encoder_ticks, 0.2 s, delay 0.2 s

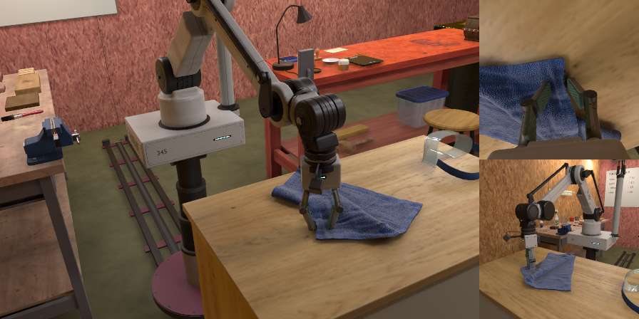R joints -3 51 120 1 89 32, 839 49 1028, 1 2 -100, -49 -87 -3, 30. Torso joints 428. Camera 1472 -396 1559, -83 35 -43, 42 91 -7
2013,2633,3411,2063,3063,2413,30,428

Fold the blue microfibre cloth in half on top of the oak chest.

2005,2642,3404,2063,3063,2419,14,428
